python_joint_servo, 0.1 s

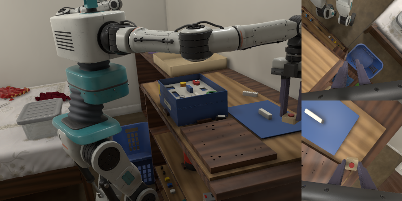R joints 85 87 -83 61 -94 96 -26, 327 -698 125, -9 -1 -100, 1 -100 1, 39. L joints 118 70 -103 118 105 -98 75, 375 319 215, 0 0 -100, -46 89 0, 25. Torso joints 350. Base. Camera -472 -1097 510, 54 76 -35, 79 -61 -10
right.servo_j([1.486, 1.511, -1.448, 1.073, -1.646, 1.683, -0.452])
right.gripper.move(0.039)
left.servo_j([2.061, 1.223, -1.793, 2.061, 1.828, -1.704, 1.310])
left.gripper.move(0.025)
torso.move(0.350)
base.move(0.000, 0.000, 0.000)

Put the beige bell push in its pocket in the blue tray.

right.servo_j([1.536, 1.571, -1.377, 1.336, -1.633, 1.825, -0.204])
right.gripper.move(0.029)
